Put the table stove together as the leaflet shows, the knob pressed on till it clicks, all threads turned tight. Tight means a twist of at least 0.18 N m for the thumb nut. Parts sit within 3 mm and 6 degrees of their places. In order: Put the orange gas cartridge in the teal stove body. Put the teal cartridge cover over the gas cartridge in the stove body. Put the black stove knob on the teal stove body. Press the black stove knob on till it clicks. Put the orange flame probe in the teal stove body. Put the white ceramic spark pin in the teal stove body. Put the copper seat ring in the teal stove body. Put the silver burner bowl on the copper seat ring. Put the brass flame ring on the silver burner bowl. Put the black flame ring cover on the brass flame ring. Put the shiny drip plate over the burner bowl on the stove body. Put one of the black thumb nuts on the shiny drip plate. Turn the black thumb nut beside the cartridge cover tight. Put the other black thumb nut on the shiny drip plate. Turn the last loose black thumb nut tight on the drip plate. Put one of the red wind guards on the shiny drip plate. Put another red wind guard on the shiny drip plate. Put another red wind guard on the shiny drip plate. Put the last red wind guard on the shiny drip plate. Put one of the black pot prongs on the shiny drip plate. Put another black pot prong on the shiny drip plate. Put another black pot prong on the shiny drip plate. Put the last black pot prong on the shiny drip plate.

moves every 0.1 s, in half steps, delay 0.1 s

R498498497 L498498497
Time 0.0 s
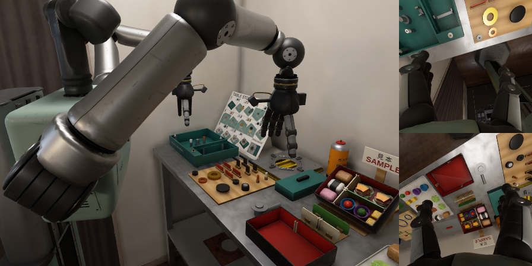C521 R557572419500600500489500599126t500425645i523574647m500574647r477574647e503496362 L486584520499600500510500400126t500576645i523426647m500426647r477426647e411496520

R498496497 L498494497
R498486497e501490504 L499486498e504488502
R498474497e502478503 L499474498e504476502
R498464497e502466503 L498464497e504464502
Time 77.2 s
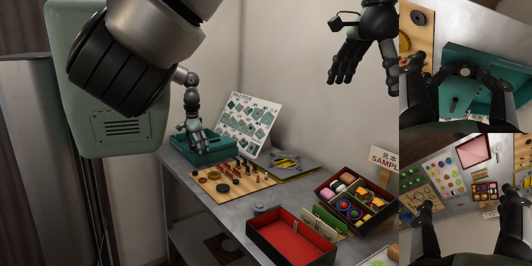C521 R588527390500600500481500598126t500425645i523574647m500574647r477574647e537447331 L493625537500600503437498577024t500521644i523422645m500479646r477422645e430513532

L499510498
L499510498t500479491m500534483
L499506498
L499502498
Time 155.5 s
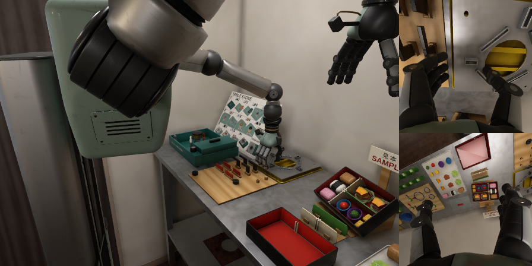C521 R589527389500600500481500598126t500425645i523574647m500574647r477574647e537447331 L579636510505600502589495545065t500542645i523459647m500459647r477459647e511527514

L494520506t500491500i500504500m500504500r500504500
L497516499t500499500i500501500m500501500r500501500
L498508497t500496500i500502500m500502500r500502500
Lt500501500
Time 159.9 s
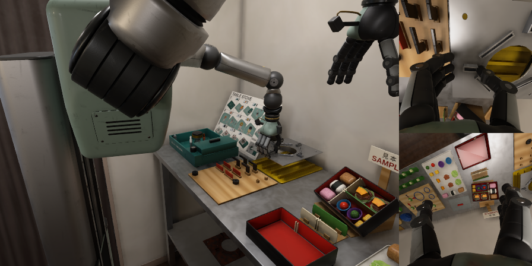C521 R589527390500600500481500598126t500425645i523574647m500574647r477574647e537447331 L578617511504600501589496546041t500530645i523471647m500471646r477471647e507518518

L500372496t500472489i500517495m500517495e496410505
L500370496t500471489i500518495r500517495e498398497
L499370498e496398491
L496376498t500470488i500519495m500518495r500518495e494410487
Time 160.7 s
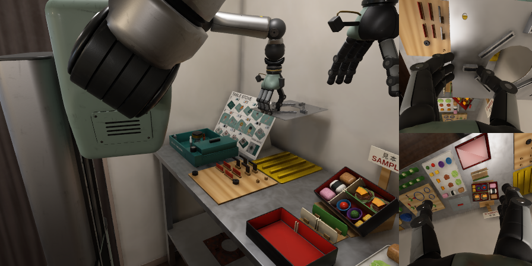C521 R589527389500600500481500598126t500425645i523574647m500574647r477574647e537447331 L574573512503600502589496545041t500530644i523471647m500471647r477471647e500485519

L410488527500504500500
L393494533501506497500t500466485i500522493m500521493r500521493
L381506536501506497500
L381518534500506500500t500465484m500522493r500522493
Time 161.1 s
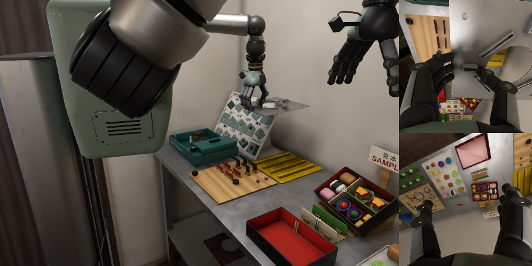C521 R589527390500600500481500598126t500425645i523574647m500574647r477574647e537447331 L553573520504600501591496542041t500529644i523471647m500471647r477471647e479489530

L391540530
L400560526502504499500
L406574527502506499500
L407578526
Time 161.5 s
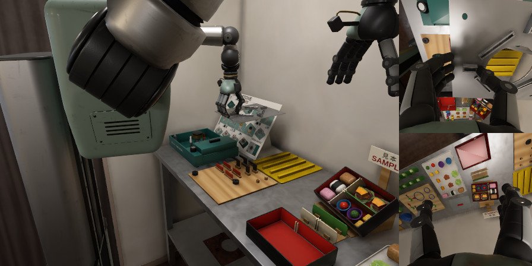C521 R589527389500600500481500598126t500425645i523574647m500574647r477574647e537447331 L531585527504600501592496538041t500529644i523471647m500471647r477471647e457502536

L406582525500504500500
L411576524
Re503502508 L415570524502504499500e427534490
L430556521502504499500e443512489
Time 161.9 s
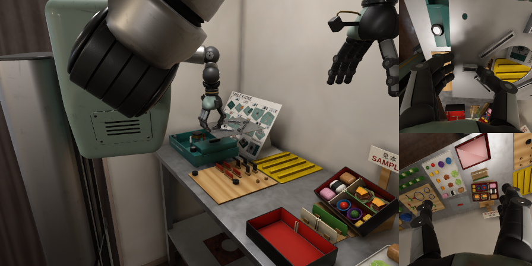C521 R588527390500600500481501598126t500425645i523574647m500574647r477574647e537447331 L513602532504600501593496536041t500529644i523471647m500471647r477471647e440514535

L440546517e454502491
L462528510
L487508501
L494500499
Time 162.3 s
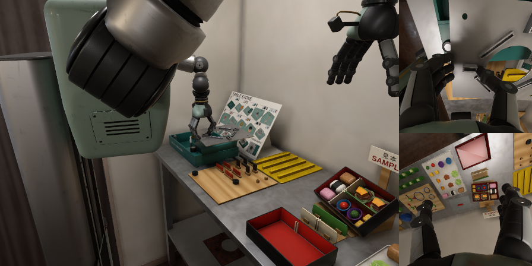C521 R589527389500600500481500598126t500425645i523574647m500574647r477574647e537447331 L504609535503600501594497535041t500529644i523471647m500471647r477471647e433515533

hold
hold
L498496497502500496500
hold
B500502505
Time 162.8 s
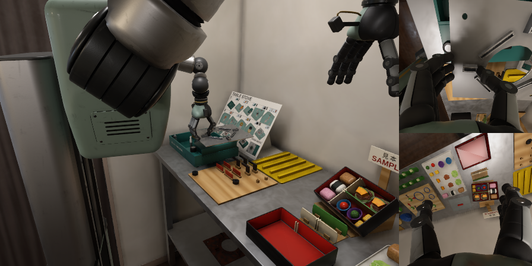C521 R589527390500600500481500598126t500425645i523574647m500574647r477574647e537447331 L504609536504600501593496535041t500529644i523471647m500471647r477471647e432515533

B500507519
B501514537
B501518546
B501517543
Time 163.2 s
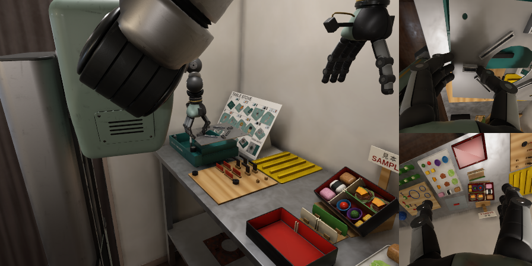C521 R588528403500600500473500596126t500425645i523574647m500574647r477574647e542447345 L493609542503600502591496542041t500529644i523471647m500471647r477471647e418515536

B501512529
hold
hold
hold
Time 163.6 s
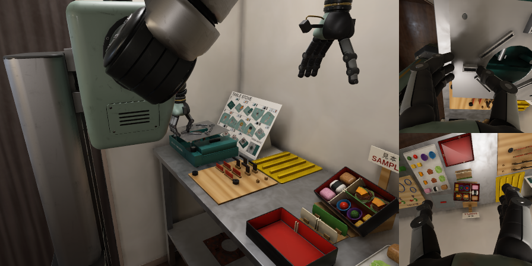C521 R584527421501600499466502594126t500425645i523574647m500574647r477574647e543447353 L479610552504600501587496549041t500529644i523471647m500471647r477471647e409515537

hold
Lt500465485i500523492m500523492
hold
hold
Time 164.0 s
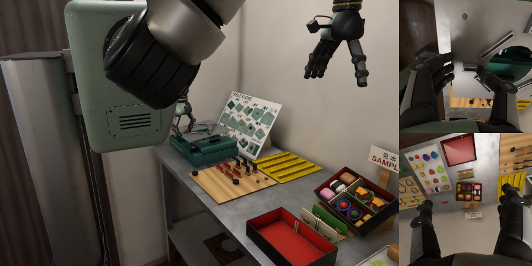C521 R586528417500600500467500594126t500425645i523574647m500574647r477574647e543447352 L481609549503600502587496548041t500529644i523471647m500471647r477471647e410515537

hold
hold
hold
R499500494 L498498519
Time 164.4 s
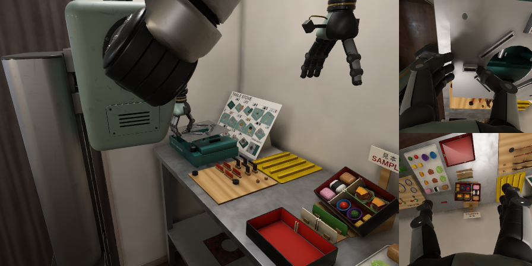C521 R586527418501600500467501594126t500425645i523574647m500574647r477574647e543447352 L481609550504600502587496548041t500529644i523471647m500471647r477471647e410515537

L494504549
L490508575502502499500
L490510588
L490514579
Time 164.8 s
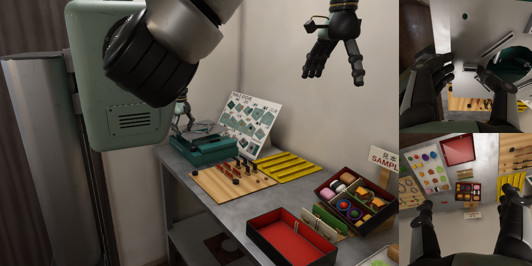C521 R586528418501600500467500594126t500425645i523574647m500574647r477574647e543447353 L480611562503600502588496547041t500529644i523471647m500471647r477471647e413514538

L494518560
R499498492 L496522530504502498500
L497524512
L498514501
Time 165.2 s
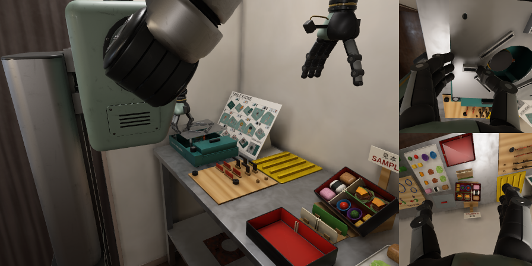C521 R586528418501600500467500594126t500425645i523574647m500574647r477574647e543447352 L479617574503600502588496547041t500529644i523471647m500471647r477471647e418514540

hold
hold
hold
hold
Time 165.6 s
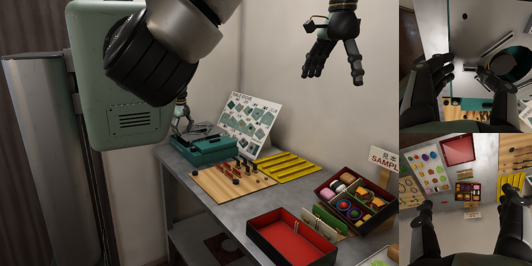C521 R585527418501600500467500594126t500425645i523574647m500574647r477574647e543447352 L479618574503600503588496547041t500529644i523471647m500471647r477471647e418514540

hold
hold
L498494496
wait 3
L494498496496502502500
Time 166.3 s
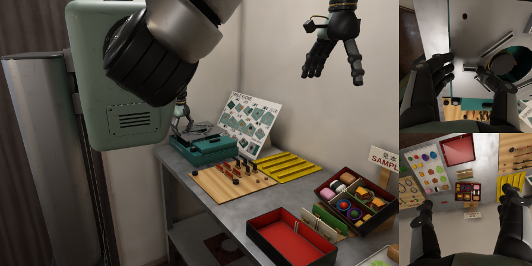C521 R586527418500600500467500594126t500425645i523574647m500574647r477574647e543447352 L479618574503600503588496547041t500529644i523471647m500471647r477471647e418514540

L489500496494502505500
L492506497497502503500
L496512495
L497516497
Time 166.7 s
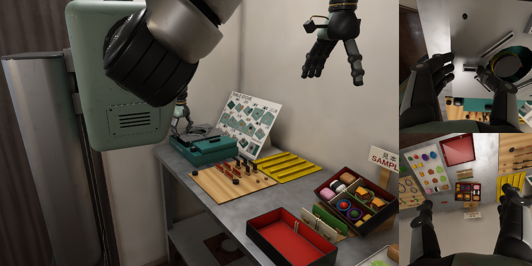C521 R586528418500600500467500594126t500425645i523574647m500574647r477574647e543447352 L478621573500600499589500545041t500529644i523471647m500471647r477471647e421514541

L497514497
hold
hold
Lt500466486r500523493
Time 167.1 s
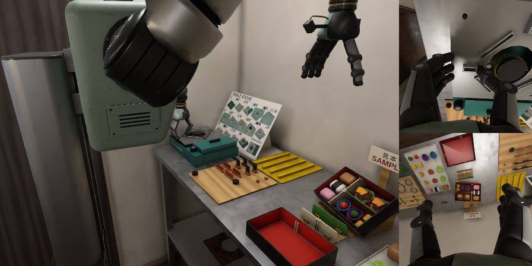C521 R586527418500600500467500594126t500425645i523574647m500574647r477574647e543447352 L477623573500600499589500545041t500529644i523471647m500471647r477471647e422514541

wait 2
L498498496502498499500
L498498496503498501500
L498502496
L499504498
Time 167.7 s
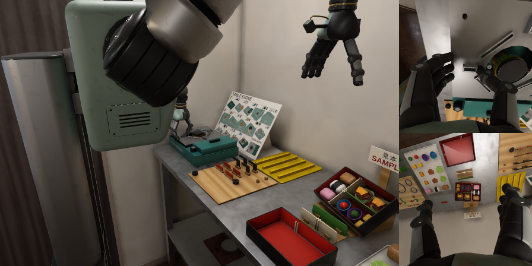C521 R586527418500600500467500594126t500425645i523574647m500574647r477574647e543447352 L477624573499600500589501546041t500529644i523471647m500471647r477471647e422514541

L498508496502500499500
L498508496
L497510497i500517495m500524492
L495506498t500468487i500502500m500525491r500524492
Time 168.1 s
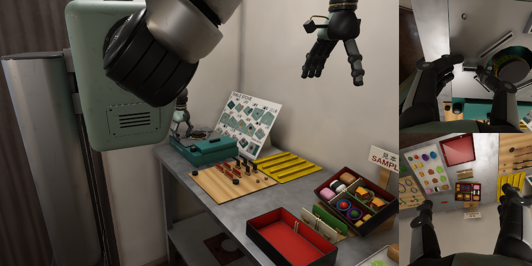C521 R586528418500600500467500594126t500425645i523574647m500574647r477574647e543447352 L478626573499600501589500546040t500528644i523491640m500469647r477470647e423514542

hold
L496496495
hold
hold
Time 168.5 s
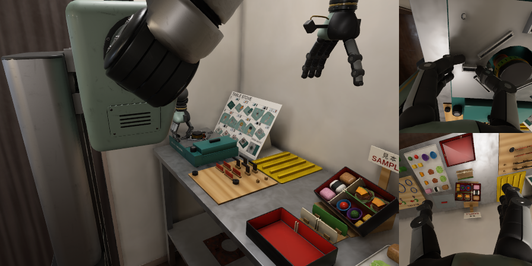C521 R586527418501600500467500594126t500425645i523574647m500574647r477574647e543447352 L478627573499600501589500545040t500528644i523491641m500469647r477470647e424514542

L496496495500498500500t500483495m500513496r500513496
Lt500501500m500501500r500500501
L496496495500498500500m500499500r500499500
Li500499500m500499500r500499500
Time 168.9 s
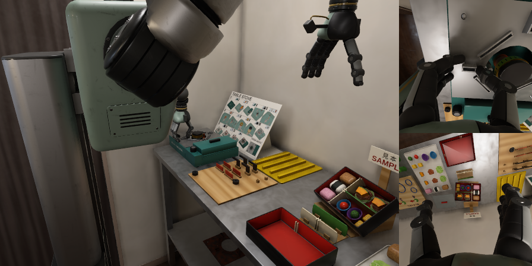C521 R586527418500600500467500594126t500425645i523574647m500574647r477574647e543447352 L478627573499600501589501546042t500530644i523490641m500470647r477469648e424514542

Lt500500499i500498500m500497500r500498500
L497496497i500498500r500498500
Lt500503500i500494501m500495500r500495500
Lt500508500i500483504m500492500r500492499
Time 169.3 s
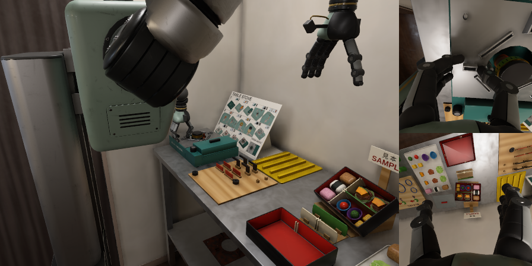C521 R585527418500600500467500594126t500425645i523574647m500574647r477574647e543447352 L477626573499600500589501546047t500532644i523488641m500467647r477467648e424514542

Lt500510500i500478504r500494499
L499494498t500508501i500480504m500496500r500498499
L499484498t500503501m500500499
L498474496i500493501m500502500
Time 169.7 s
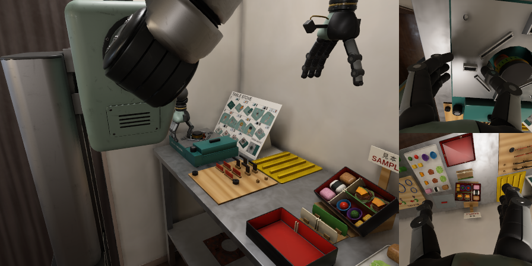C521 R586527418500600500467500594126t500425645i523574647m500574647r477574647e543447352 L477625573499600501589501546062t500540645i523466646m500461647r477462647e423514541

L500464491t500499500
L503458488t500499500
L503466483
L503478483
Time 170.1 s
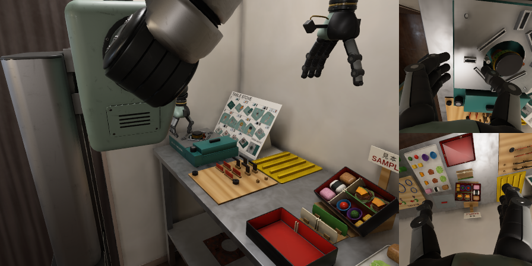C521 R585527418500600500467500594126t500425645i523574647m500574647r477574647e543447352 L478618571499600501589501546059t500540645i523463646m500463647r477462646e419513541

hold
L500496496
L498498496
hold
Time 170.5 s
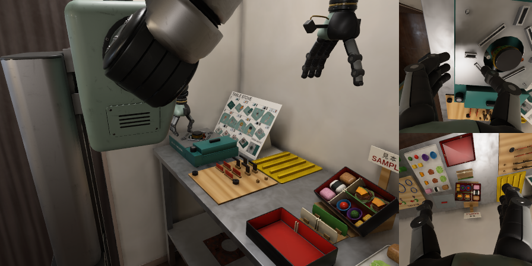C521 R586528418500600500467500594126t500425645i523574647m500574647r477574647e543447352 L478617570499600501589501546059t500540645i523463646m500463647r477462646e419513540

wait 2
Lt500501501i500496501m500498501r500497501
Lt500510503i500483502m500489502r500485501
Lt500521503i500462499m500476502r500458496
Lt500531500i500443485m500469500r500447488
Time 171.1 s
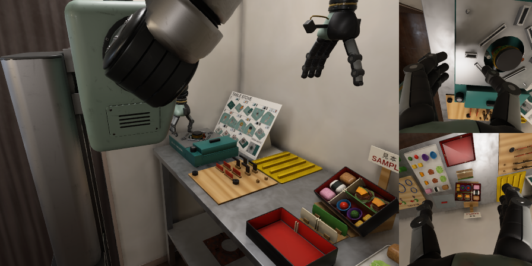C521 R586527418500600500467500594126t500425645i523574647m500574647r477574647e543447352 L478617570499600501589501546077t500548647i523446649m500452649r477447648e419513540

Lt500528498i500457485m500474498r500457486
Lt500519497i500472484r500473486
Li500487490r500486490
Lr500492494
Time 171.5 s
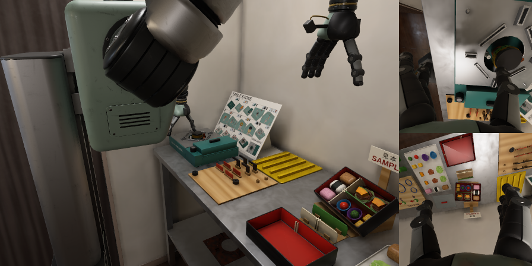C521 R586527418500600500467500594126t500425645i523574647m500574647r477574647e543447352 L478617570499600501589501546126t500574646i523401632m500427647r477401632e419513540

hold
L501492493t500497499m500503499
L503480483t500493500m500506500
L509478463498500501500t500491500m500509500
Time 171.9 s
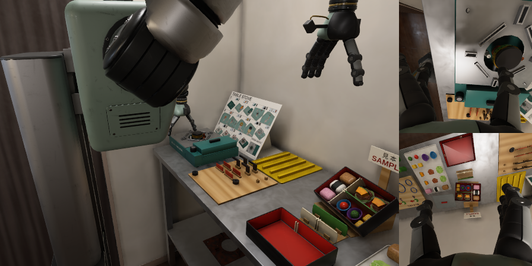C521 R586527418500600500467500594126t500425645i523574647m500574647r477574647e543447352 L478616569499600501589501546126t500573646i523398629m500429647r477397629e419513540

L514486439499500503500t500490500m500510500
L524496417499500503500t500491499m500511499
L530498396499502503500t500492499m500510499
L532498387497502503500t500494499m500510499
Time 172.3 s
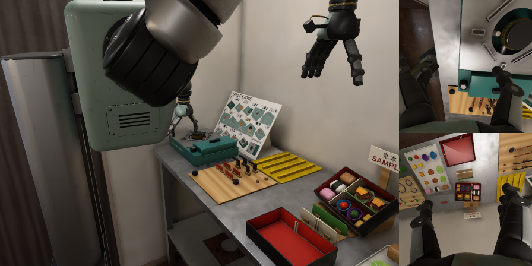C521 R585527418501600500467500594126t500425645i523574647m500574647r477574647e543447352 L483614552497600500589503546100t500561645i523398629m500443647r477397629e419513541

L532500382t500494500m500510500
L533502379t500493500m500511501
Re501502508 L534504381496502502500t500492500m500512501e566494514
L531518389497502503500t500491500m500512500
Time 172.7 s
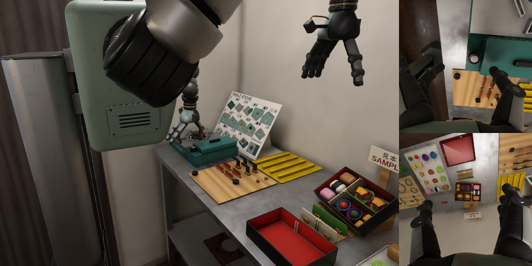C521 R585527418500600500467501594126t500425645i523574647m500574647r477574647e543447353 L490615526495600498589505545081t500554645i523398629m500455647r477397629e429513543

L529538403t500491500m500512500
L518560419t500491500m500511500
L515570436498500501500t500492500m500511500
L510564458t500491500m500505500
